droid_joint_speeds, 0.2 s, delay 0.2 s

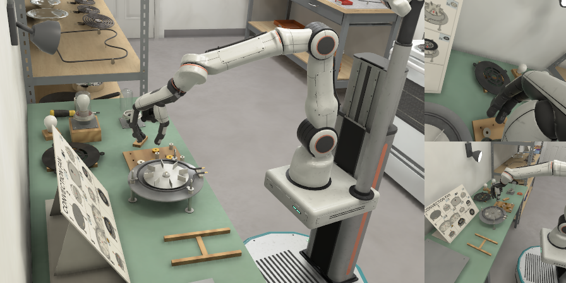R joints 13 4 104 -40 49 35, 629 -184 153, 1 1 -100, 70 -71 0, 37, tips 21 36 176, 34 95 178, 9 94 178, -14 57 93, -30 56 84. Torso joints 385. Base. Camera 1146 1112 919, -44 -76 -48, -88 47 8

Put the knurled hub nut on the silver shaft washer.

[0.03, 0.22, -0.16, -0.30, 0.31, 0.52, 0.73, 0.000, 0.000, 0.000, 0.000, 0.000, 0.000, 0.000, 0.000, 0.000, 0.000, 0.000, 0.000, 0.000, 0.000, 0.000, 0.000, 0.000, 0.000, 0.00]
